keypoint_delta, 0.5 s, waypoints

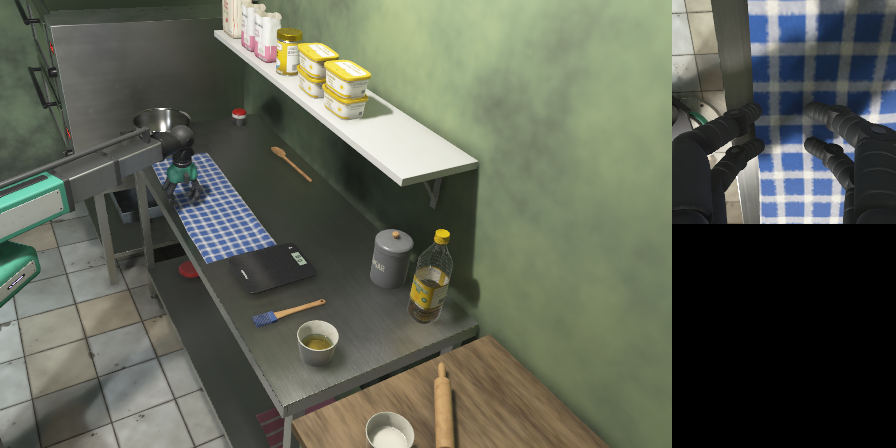R -421 1013 1570, -8 99 14, 87 0 50, 37, tips 19 -27 147, 18 27 146, -18 27 147, -18 -27 147. Camera 1039, 5 56 83, 100 -9 0

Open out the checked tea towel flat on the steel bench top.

R491501517515504466524504469t500500500i500501500m500500500r500500500
